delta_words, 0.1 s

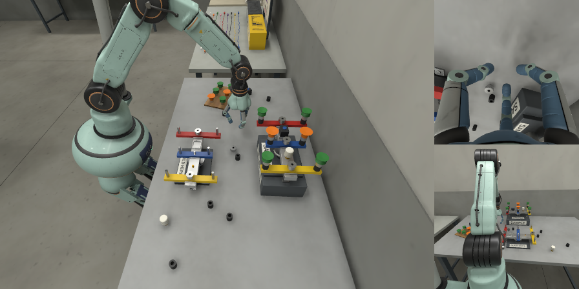R 73 646 746, 1 100 0, 97 0 -23, 43, tips 0 -34 147, 24 14 147, -23 14 147. Base. Camera 723, -2 73 69, 100 3 0

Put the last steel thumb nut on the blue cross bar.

R right 3 up 3 near 9 ccw 6 close 18t500509497i487492494m512492495 B500500500
